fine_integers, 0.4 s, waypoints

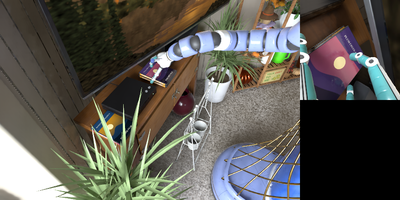R 789 -9 72, 72 0 -70, 37 -85 37, 122, tips 0 -102 137, 7 4 147, -85 49 138. Camera 249 773 811, 41 -54 -73, -84 -54 -7
78928,-913,7235,26170,7379,11042,12215,0,-10159,13677,655,352,14692,-8491,4933,13759

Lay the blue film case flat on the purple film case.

79827,4569,11350,25599,9074,11148,12226,0,-10183,13696,691,361,14709,-8447,5001,13788
